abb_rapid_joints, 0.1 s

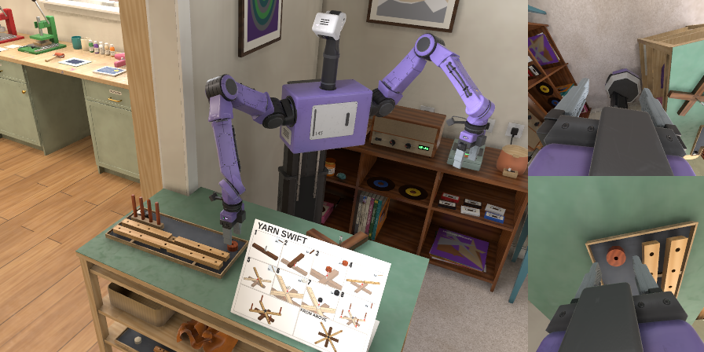R joints 153 49 -24 111 -46 -37 -34, 366 -487 66, 0 0 -100, 72 -69 0, 58. L joints 167 24 -8 104 -4 -71 38, 465 390 302, 0 0 -100, 34 -94 0, 94. Torso joints 805. Base. Camera 1639 -831 1075, -82 29 -50, 32 95 3
T_ROB_R: MoveAbsJ [153.4,48.9,-24.0,111.4,-45.9,-36.9,-33.8], vmax, fine, tool0;
T_ROB_R: g_MoveTo 58.4;
T_ROB_L: MoveAbsJ [166.7,23.9,-8.2,103.7,-4.2,-71.3,37.7], vmax, fine, tool0;
T_ROB_L: g_MoveTo 94.0;
Set_torso [805.3];
Set_base [0.0,0.0,0.0];

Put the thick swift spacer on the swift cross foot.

T_ROB_R: MoveAbsJ [150.3,49.1,-22.8,110.8,-47.8,-34.5,-33.1], vmax, fine, tool0;
T_ROB_L: MoveAbsJ [166.6,23.8,-8.2,103.7,-4.2,-71.3,37.7], vmax, fine, tool0;
Set_base [-0.1,0.0,0.0];
